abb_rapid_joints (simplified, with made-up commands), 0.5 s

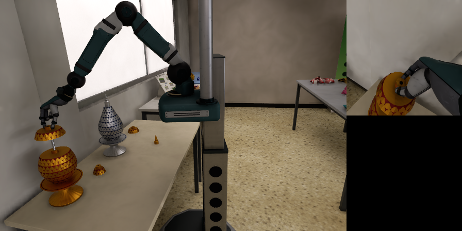R joints -18 33 109 -5 33, 633 213 371, 8 37 -93, 99 -15 2, 14, tips 15 26 125, 16 65 126, 7 45 63. Torso joints 783. Base. Camera -9 1052 677, 10 -94 -31, -99 -8 -6
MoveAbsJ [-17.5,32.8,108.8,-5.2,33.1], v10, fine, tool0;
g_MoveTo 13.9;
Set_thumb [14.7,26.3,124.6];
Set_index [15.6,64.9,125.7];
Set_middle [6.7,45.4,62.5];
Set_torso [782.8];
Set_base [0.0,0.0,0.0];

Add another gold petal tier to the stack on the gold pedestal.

MoveAbsJ [-17.6,40.1,108.5,-12.1,33.2], v150, fine, tool0;
g_MoveTo 0.0;
Set_thumb [15.8,39.3,121.6];
Set_index [17.1,52.5,122.3];
Set_middle [6.6,45.5,62.5];
